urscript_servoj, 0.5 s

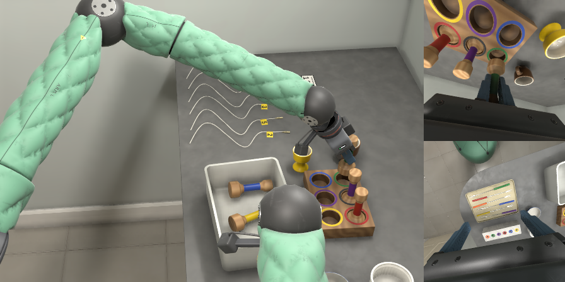R joints 110 21 -85 106 -69 96 -94, 635 92 300, 0 0 -100, 0 100 0, 110. L joints -42 122 24 93 92 -44 44, 868 622 116, 49 13 -86, -25 97 0, 17. Torso joints 520. Camera 527 -445 1131, 1 74 -67, 100 -2 -1
servoj([1.9140, 0.3689, -1.4866, 1.8424, -1.2122, 1.6780, -1.6351]) # right
rq_move(0) # right
servoj([-0.7246, 2.1331, 0.4236, 1.6213, 1.6040, -0.7643, 0.7618]) # left
rq_move(216) # left
set_torso([0.520])

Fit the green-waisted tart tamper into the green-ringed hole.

servoj([1.9126, 0.3696, -1.4867, 1.8415, -1.2129, 1.6781, -1.6373]) # right
servoj([-0.7426, 2.1365, 0.4214, 1.6203, 1.5928, -0.7463, 0.7749]) # left
rq_move(255) # left
